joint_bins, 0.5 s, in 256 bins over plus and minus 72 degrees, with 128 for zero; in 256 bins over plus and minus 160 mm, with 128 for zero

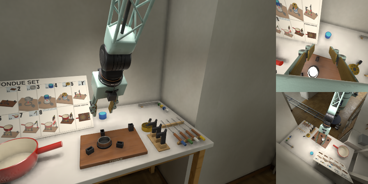R joints -6 61 79 1 6 -2, 1143 127 858, 56 7 -82, 12 -99 0, 71. Torso joints 161. Camera 462 223 1200, 87 -36 -34, -37 -93 3

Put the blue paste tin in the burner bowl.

130 141 87 127 156 130 98 128
